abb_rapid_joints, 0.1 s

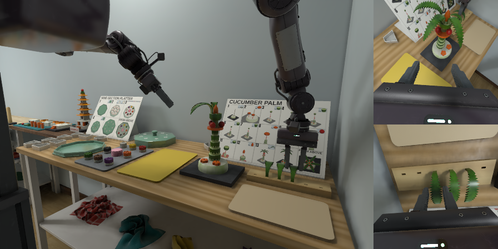R joints 73 55 -123 49 -46 20 103, 461 -555 844, -1 0 -100, 12 99 0, 30. L joints 73 24 -95 113 -42 -32 -84, 404 -127 1043, 30 -57 -76, -89 -46 0, 70. Torso joints 872. Base. Camera -249 -471 1095, 91 38 -18, 39 -92 0
T_ROB_R: MoveAbsJ [72.9,55.0,-123.0,49.5,-45.6,19.6,102.9], vmax, fine, tool0;
T_ROB_R: g_MoveTo 29.8;
T_ROB_L: MoveAbsJ [72.6,24.2,-94.9,113.2,-42.2,-31.6,-83.6], vmax, fine, tool0;
T_ROB_L: g_MoveTo 70.1;
Set_torso [871.5];
Set_base [0.0,0.0,0.0];

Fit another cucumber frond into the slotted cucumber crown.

T_ROB_R: MoveAbsJ [72.7,54.5,-123.0,48.8,-45.6,19.9,102.9], vmax, fine, tool0;
Set_base [0.1,0.0,0.0];
